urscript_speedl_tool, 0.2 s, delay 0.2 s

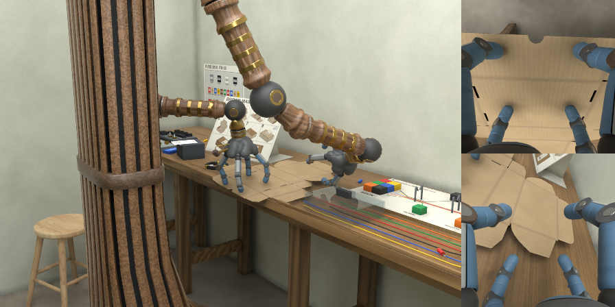R 355 494 1896, -35 37 86, 94 20 29, 110, tips 0 -65 179, 64 0 179, 0 64 179, -64 0 179. L 49 569 1935, 13 99 8, -97 11 24, 140, tips 0 80 179, 79 0 179, 0 -80 179, -82 3 179. Base. Camera 594, 0 23 97, 100 1 0

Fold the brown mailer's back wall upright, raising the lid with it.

speedl(in_tool([-0.003, -0.004, -0.008, -0.07, 0.02, 0.03]), a=5) # right
rq_move(111) # right
set_thumb([0.000, 0.000, 0.000]) # right
set_index([0.000, 0.000, 0.000]) # right
set_middle([0.000, 0.000, 0.000]) # right
set_ring([0.000, 0.000, 0.000]) # right
speedl(in_tool([0.003, 0.005, -0.017, 0.31, -0.32, -0.02]), a=5) # left
rq_move(73) # left
set_thumb([0.000, 0.000, 0.000]) # left
set_index([0.000, 0.000, 0.000]) # left
set_middle([0.000, 0.000, 0.000]) # left
set_ring([0.003, -0.002, -0.005]) # left
set_base([0.000, 0.000, 0.00])
